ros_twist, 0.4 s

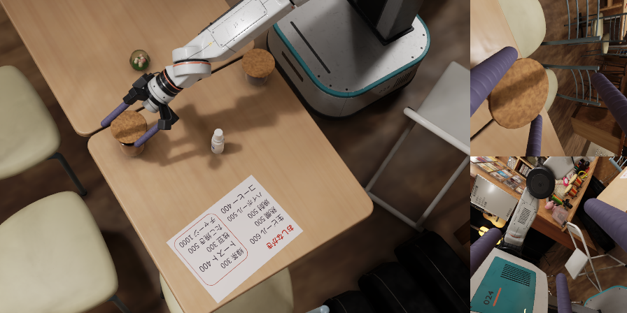R 447 -110 1129, -9 99 -7, 99 8 -14, 116. L 994 213 853, 78 -5 -62, 62 -4 79, 103. Camera 1214 939 2398, -25 -31 -92, -85 53 5

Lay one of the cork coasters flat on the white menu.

right_twist: {linear: {x: 0.000, y: 0.000, z: 0.000}, angular: {x: 0.00, y: 0.00, z: 0.00}}
right_gripper: {position: 0.116}
left_twist: {linear: {x: -0.018, y: 0.059, z: 0.017}, angular: {x: 0.01, y: -0.03, z: 0.06}}
left_gripper: {position: 0.099}
